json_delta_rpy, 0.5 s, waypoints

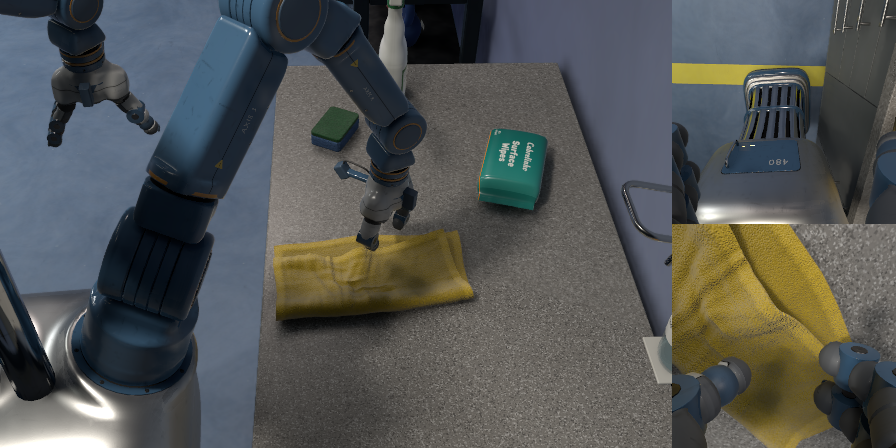R 279 -488 90, 2 6 -100, 81 -59 -2, 42, tips 0 -33 116, 15 31 118, -15 32 117. L 373 -64 260, 0 0 -100, 0 -100 0, 115, tips 0 72 116, 15 -71 117, -15 -71 117. Camera -643 -330 1036, 70 -6 -71, -10 -100 -1

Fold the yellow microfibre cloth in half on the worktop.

{"right": {"position": {"x": 6.7, "y": 95.7, "z": -5.9}, "rotation": {"roll": -4.1, "pitch": -0.7, "yaw": 33.9}, "thumb": {"thumb_x": 0.0, "thumb_y": -0.1, "thumb_z": 0.0}, "index": {"index_x": 0.0, "index_y": 0.1, "index_z": 0.0}, "middle": {"middle_x": 0.1, "middle_y": 0.4, "middle_z": 0.1}}, "left": {"position": {"x": 0.0, "y": -0.1, "z": 0.0}}}
